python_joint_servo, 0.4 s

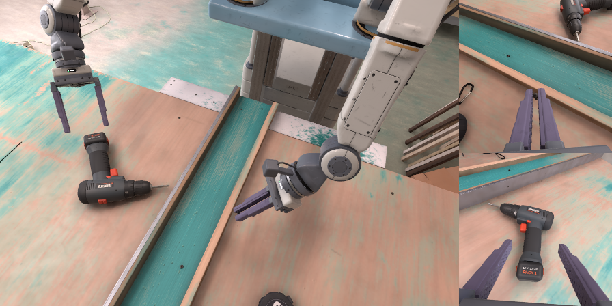R joints 43 59 87 69 52 36, 783 -407 125, 58 46 -67, 70 -70 12, 76. L joints -3 58 95 92 33 42, 831 26 88, 37 -56 -74, -84 -55 0, 7. Torso joints 770. Camera 1069 71 659, -54 -19 -82, -38 92 4
right.servo_j([0.745, 1.031, 1.515, 1.202, 0.905, 0.622])
right.gripper.move(0.076)
left.servo_j([-0.049, 1.019, 1.653, 1.603, 0.574, 0.740])
left.gripper.move(0.007)
torso.move(0.770)

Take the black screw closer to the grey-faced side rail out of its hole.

right.servo_j([0.745, 1.032, 1.513, 1.200, 0.907, 0.624])
left.servo_j([-0.019, 1.138, 1.602, 1.680, 0.589, 0.616])
left.gripper.move(0.000)
